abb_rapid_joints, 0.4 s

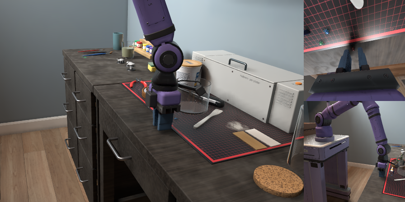R joints 14 63 -3 95 8 22 -21, 833 -250 17, 0 0 -100, -4 -100 0, 21. Camera 482 -889 358, 41 84 -36, 90 -42 5
MoveAbsJ [14.2,62.7,-3.3,95.4,7.8,22.0,-20.5], vmax, fine, tool0;
g_MoveTo 21.0;

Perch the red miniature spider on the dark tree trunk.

MoveAbsJ [14.2,63.3,-3.2,95.2,7.9,21.7,-20.4], vmax, fine, tool0;
